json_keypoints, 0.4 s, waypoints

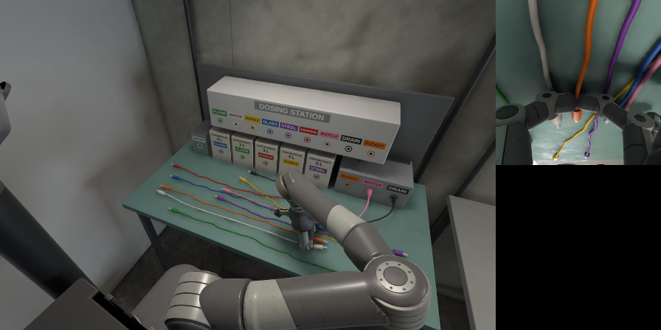R 507 -127 826, 10 -32 -94, 99 16 5, 0, tips 0 -14 157, 30 121 160, 0 7 160, -30 111 168. Base. Camera -73 -213 1648, 65 40 -65, 50 -86 -2
{"arm": {"points": [495.3, -88.8, 939.2, 497.4, -129.0, 825.7, 517.1, -125.8, 826.7], "thumb": [0.0, -13.7, 157.3], "index": [30.3, 120.7, 159.9], "middle": [0.0, 6.9, 160.0], "ring": [-30.3, 111.5, 167.8]}, "base": [0.0, 0.0, 0.000]}

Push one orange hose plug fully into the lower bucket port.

{"arm": {"points": [491.3, -48.1, 945.9, 492.1, -88.4, 832.4, 511.8, -85.3, 833.2], "thumb": [0.0, 5.6, 143.9], "index": [30.3, 109.6, 167.8], "middle": [0.0, -23.0, 135.3], "ring": [-30.3, 104.6, 171.7]}, "base": [-0.1, 0.0, 0.000]}
